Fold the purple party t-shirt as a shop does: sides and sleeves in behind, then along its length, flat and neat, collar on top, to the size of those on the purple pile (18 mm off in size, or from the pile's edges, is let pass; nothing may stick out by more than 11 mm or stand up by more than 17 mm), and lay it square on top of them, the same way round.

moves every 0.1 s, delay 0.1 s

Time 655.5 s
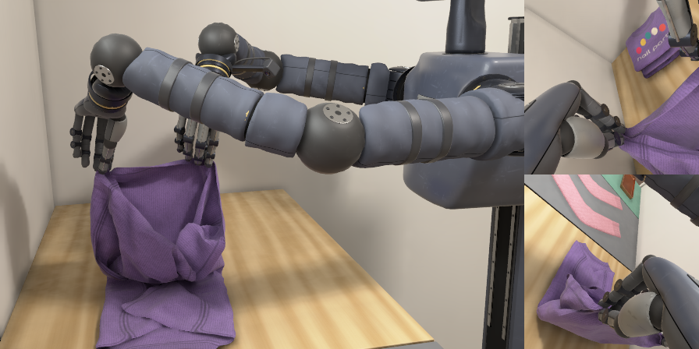C513 R472551505479598496505497400000t516538625i522550626m505548626r488547622l472549609e497521606 L431551496473596510528518406000t516459625i523449626m506452626r487453622l472451609e520534451

R498502514 L498503515502500501500
R498503514501500499500 L498504514502500501500
R497505515 L497504514502500501500
R497506515 L497505514502500501500
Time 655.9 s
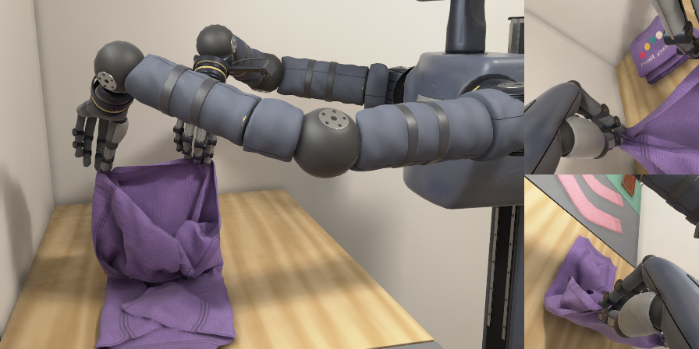C513 R471552512480598496505497400000t516538625i522550626m505548626r488547622l472549609e498522611 L430552503472595513527521406000t516459625i523449626m506452626r487453622l472451609e519536454

R497506515 L497505515502499502500
R497506514 L498506515502500502500
R497507514500500499500 L498507513502500501500
R497507513e503502511 L497508512502500501500
